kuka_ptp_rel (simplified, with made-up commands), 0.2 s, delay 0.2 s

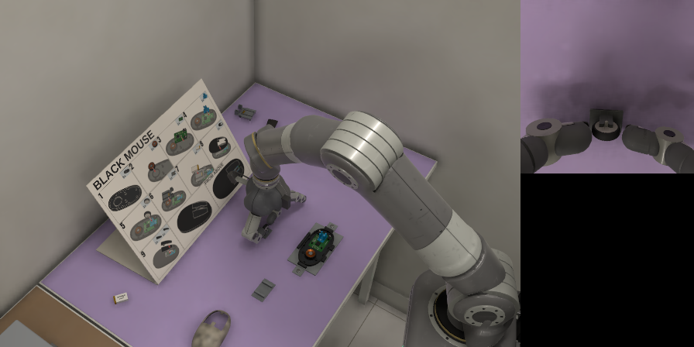R joints -8 36 -39 111 19 52 45, 525 -200 20, 0 1 -100, -31 -95 -1, 24, tips 0 -25 158, 30 124 157, 0 23 160, -30 124 157. Torso joints 676. Base. Camera 285 685 1220, 19 -65 -74, -96 -28 0

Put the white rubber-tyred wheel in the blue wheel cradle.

GRIP(13.4)
SET_thumb({thumb_x 0.0, thumb_y -1.5, thumb_z -0.3})
SET_middle({middle_x 0.0, middle_y -1.9, middle_z -0.9})
